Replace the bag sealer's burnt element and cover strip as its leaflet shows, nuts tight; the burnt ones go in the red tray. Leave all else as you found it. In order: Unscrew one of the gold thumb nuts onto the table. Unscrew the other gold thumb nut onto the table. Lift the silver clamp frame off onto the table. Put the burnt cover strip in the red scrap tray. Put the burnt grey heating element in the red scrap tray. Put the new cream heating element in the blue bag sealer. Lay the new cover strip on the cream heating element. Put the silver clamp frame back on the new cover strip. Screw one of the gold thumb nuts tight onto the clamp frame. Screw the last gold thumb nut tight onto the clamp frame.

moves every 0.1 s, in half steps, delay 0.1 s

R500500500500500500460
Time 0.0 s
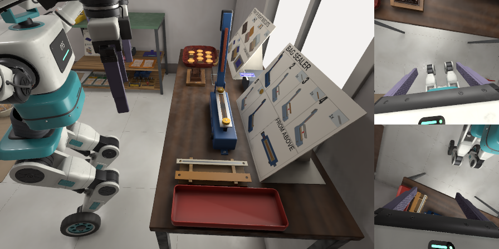C541 R466563354500600500476500597128e409517309 L447574445500600500524500403128e411518509

R500502496500508500460
R502504488500520500460
R503510476500538500460
R503514466500556500460
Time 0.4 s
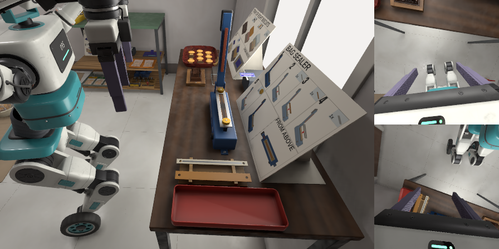C541 R466564352500600500486500599093e409517308 L447574445500600500524500403128e411518509

R503518458500572500460
R502520452500582500475
R504520450500588500500
R504520448500588500500
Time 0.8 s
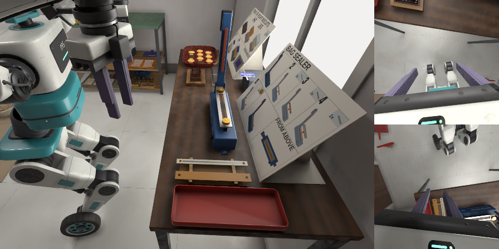C541 R467568342500600500542500591044e405519305 L447574445500600500524500403128e411518509

R504520448498588500500
R504522448498588500500
R504522450500590500500
R504520448500590500500
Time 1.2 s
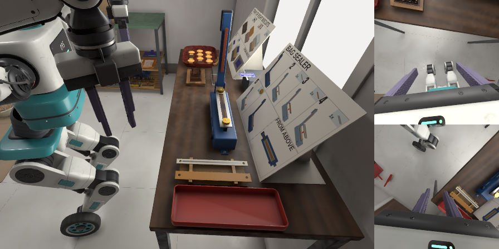C541 R468573331500600500590500545044e401521302 L447574445500600500524500403128e411518509

R504520448498588500500e482492501
R504520450498588500500e482488505
R504520450500588500500e484490505
R504520448500588500500
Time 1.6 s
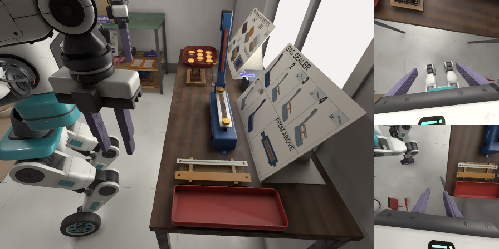C541 R469577320500600500598500478044e397521302 L447574445500600500524500403128e411518509

R504520448498588500500
R504520448498588500500
R504520448498588500500
R504522450500588500500
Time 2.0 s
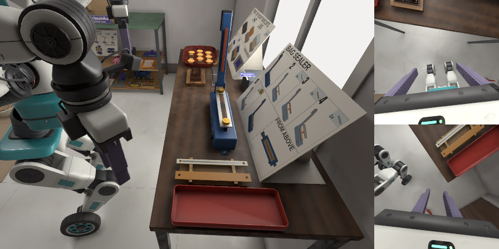C541 R469582308500600500562500422044e395519303 L447574445500600500524500403128e411518509

R504520452500586498500
R504518452498582500500
R503516458498570500500
R503514466498556500500
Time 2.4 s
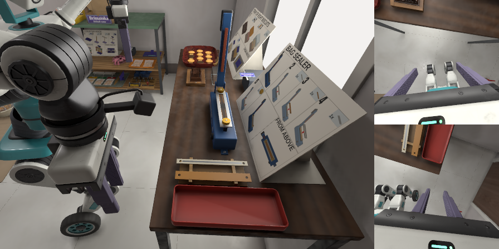C541 R470586298500600500504500400044e396517304 L447574445500600500524500403128e411518509

R501510476500542500500
R501506484500528500500
R502504492498516500500
R500502498
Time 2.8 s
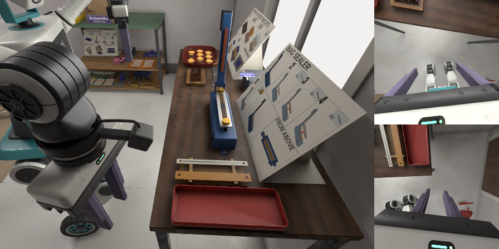C541 R471588293500600500475500403044e397516305 L447574444500600500524500403128e411518509

hold
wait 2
B501500501
B504500509
B509500523
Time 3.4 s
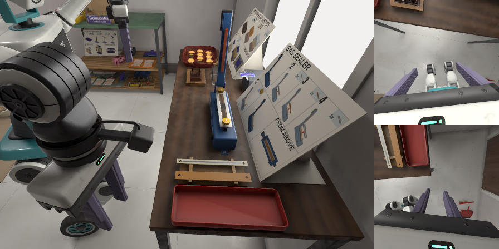C541 R471588293500600500474500403044e397516305 L447574445500600500525500403128e411518509

R502500502 B514501538
R504500504 B520501551
L500500504 B524501561
B527501567
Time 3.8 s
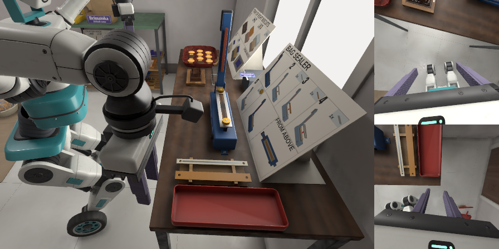C541 R489588307500600500485500401044e415516312 L450574456500600500535500406128e407518516

B527502570
B527502570
B526502566
R500500500 B523501558
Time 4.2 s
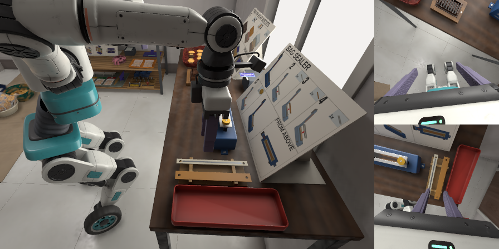C541 R522588342500600500506500400044e448516331 L451574479500600500554500416128e397518529

B518501548
B513501535
B508500520
R500500496 L500500498
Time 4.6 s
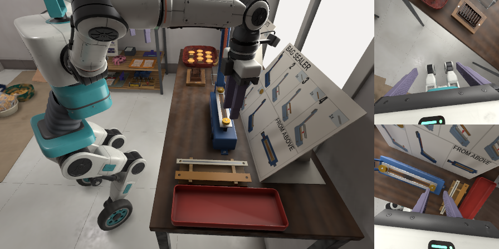C541 R540588371500600499521499402044e468516348 L449574495500600500566500425128e388518536

R500500494 L502500496
hold
hold
hold
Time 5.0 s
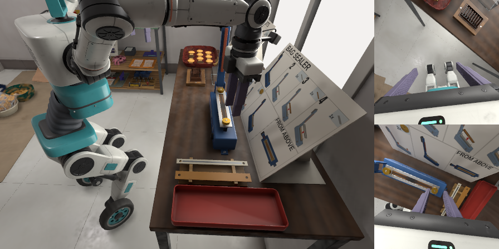C541 R541588372500600500522500402044e469516349 L450574496500600500566500425128e388518536

hold
R494510502
R490522504
R488534504500498500500
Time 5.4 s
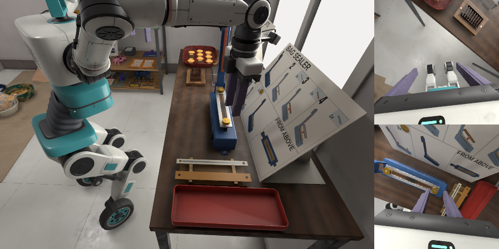C541 R540589372500600500522500402044e469516349 L450574496500600500566500425128e388518537

R486544504
R490546502
R498538500
R500528500
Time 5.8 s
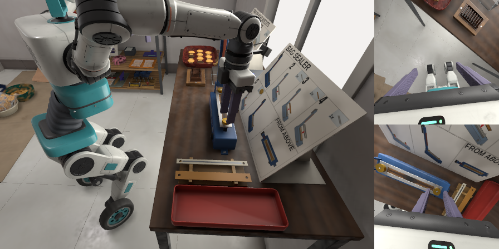C541 R538598373500600499523500403044e469518347 L450574496500600500566500425128e388518537

R500520500
hold
R500502500
hold
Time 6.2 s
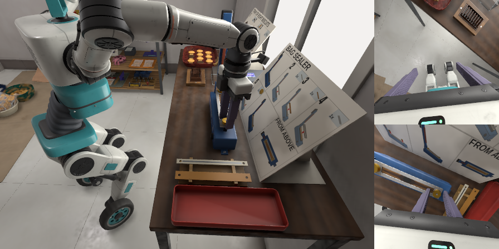C541 R538602373500600500523500403044e470519346 L450574496500600500567500425128e388518537

hold
hold
R500500500500500500472
hold
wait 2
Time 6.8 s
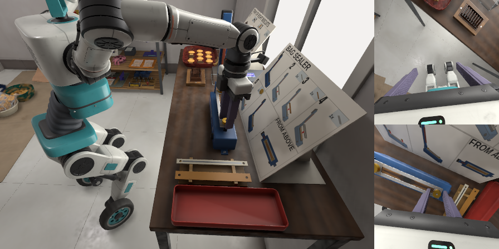C541 R538602373500600500523500403031e470519346 L450574496500600500567500425128e388518537

R500500500
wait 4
R500500500502498500500
R500500500502494500500
R500500500500490500500
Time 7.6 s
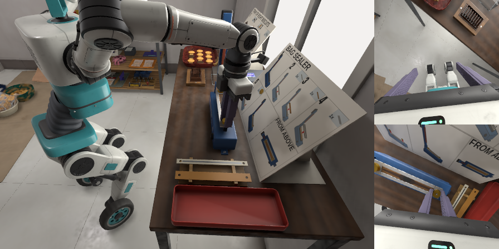C541 R538602373500600500524500403025e469519346 L450574496500600500567500425128e388518537

R500500500500466500500
R500500500500428500500
R500500500500402500500
R500500500500394500500
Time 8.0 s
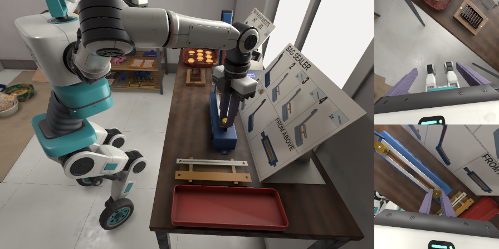C541 R538602373500600500559500419024e470522344 L450574496500600500566500425128e388518537

R500500500500392500500
R500500502500392500500
R500500502500394500500
R500500502502394500500
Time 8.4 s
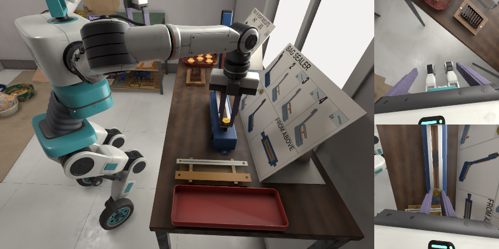C541 R538602373500600499599500487024e471529339 L450574496500600500566500425128e388518537

R500500500502392500500
R500500500500392500500
R500500500500394500500
R500500502500394500500
